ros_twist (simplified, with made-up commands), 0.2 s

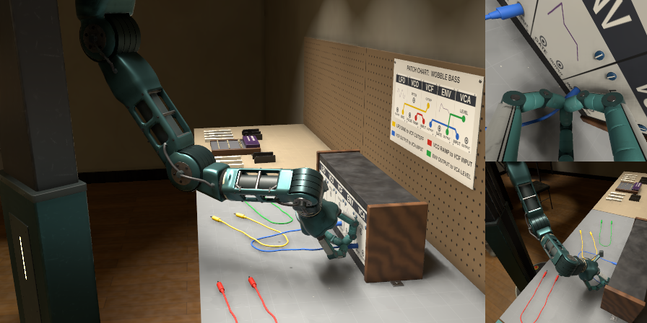R 423 -399 52, 61 -25 -75, -18 -97 17, 1, tips 0 -10 137, 4 2 134, -9 5 137. Base. Camera -482 -1096 576, 62 73 -27, 76 -65 -2

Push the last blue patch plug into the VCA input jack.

twist: {linear: {x: -0.017, y: 0.011, z: -0.001}, angular: {x: 0.00, y: 0.00, z: 0.00}}
gripper: {position: 0.000}
thumb: {thumb_x: 0.000, thumb_y: -0.020, thumb_z: 0.010}
index: {index_x: 0.023, index_y: 0.009, index_z: 0.011}
middle: {middle_x: -0.021, middle_y: 0.011, middle_z: 0.010}
cmd_vel: {linear: {x: 0.000, y: 0.000}, angular: {z: 0.00}}
